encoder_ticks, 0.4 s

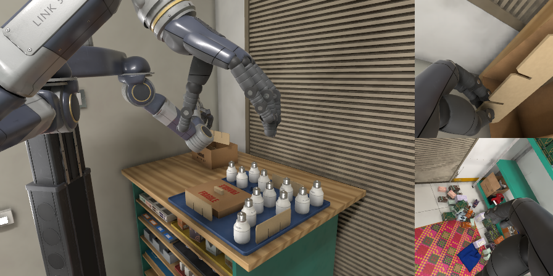R joints 67 94 -48 94 80 -98 23, 482 -343 435, 0 0 -100, 100 0 0, 96, tips 15 -12 123, 21 106 124, 4 106 125, -13 107 122, -28 104 102. L joints 38 49 59 91 -24 -75 -57, 199 718 176, -24 24 -94, -58 -81 -6, 0, tips 15 -40 124, 23 -53 125, 6 -53 125, -10 -43 56, -22 -42 51. Torso joints 669. Base. Camera 540 -701 510, -22 94 -25, 98 21 -4
2813,3116,1504,3113,2961,929,2309,96,15,-12,123,21,106,124,4,106,125,-13,107,122,-28,104,102,2481,2609,2719,3087,1776,1195,1396,0,15,-40,124,23,-53,125,6,-53,125,-10,-43,56,-22,-42,51,669,0,0,2048

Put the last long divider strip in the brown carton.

2812,3116,1504,3111,2960,929,2308,96,15,-12,123,21,106,124,4,106,125,-13,107,122,-28,104,102,2564,2633,2715,3033,1800,1211,1346,0,16,-55,118,22,-46,122,5,-46,121,-10,-43,56,-21,-42,51,668,0,0,2048
